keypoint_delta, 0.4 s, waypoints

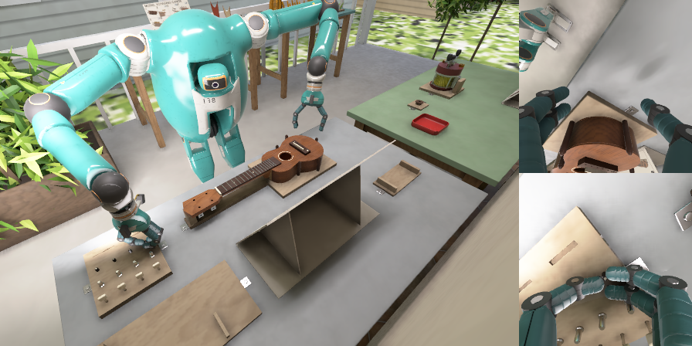R -347 633 390, 0 100 0, 100 0 4, 1, tips 0 -10 129, 12 9 131, -12 6 129. L 191 587 917, -8 96 -27, 95 0 -30, 89, tips 0 54 145, 12 -53 147, -12 -53 147. Base. Camera 646, -2 68 73, 100 3 0

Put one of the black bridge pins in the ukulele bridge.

R500488500505500500496500500t500504498i500496498m500499500 L500500500496499502504499499t500500500i500500500m500500500
